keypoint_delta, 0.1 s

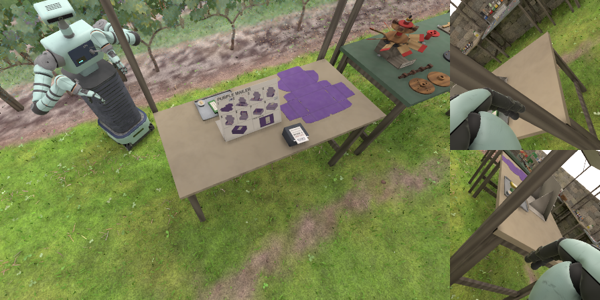R -872 1014 1018, 14 99 -2, 98 -14 -13, 81, tips 13 -10 103, 18 89 104, 3 90 105. L -698 878 1159, 0 100 0, -79 0 61, 81, tips 13 10 103, 18 -89 104, 3 -90 105. Base. Camera 1964, -3 85 53, 100 3 0

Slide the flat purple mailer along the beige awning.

R500500499500501501500501501 L500500499501501501501501501 B486538477
